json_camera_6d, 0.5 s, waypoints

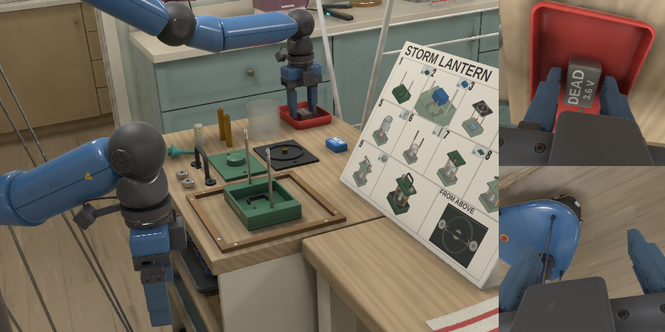R -125 184 868, 9 91 40, 10 39 -92, 94. L 139 -143 1576, 7 91 40, -93 21 -30, 44. Base. Camera 539, -8 -91 -40
{"right": {"position": [-0.125, 0.184, 0.868], "rotation": [0.991, -0.122, 0.059, 0.102, 0.390, -0.915], "gripper": 0.094}, "left": {"position": [0.139, -0.143, 1.576], "rotation": [0.354, 0.351, -0.867, -0.932, 0.206, -0.297], "gripper": 0.044}, "base": [0.000, 0.000, 0.000]}

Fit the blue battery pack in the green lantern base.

{"right": {"position": [-0.125, 0.184, 0.868], "rotation": [0.992, -0.111, 0.061, 0.100, 0.393, -0.914], "gripper": 0.094}, "left": {"position": [0.140, -0.160, 1.555], "rotation": [0.348, 0.353, -0.868, -0.934, 0.209, -0.289], "gripper": 0.044}, "base": [0.000, 0.001, 0.000]}
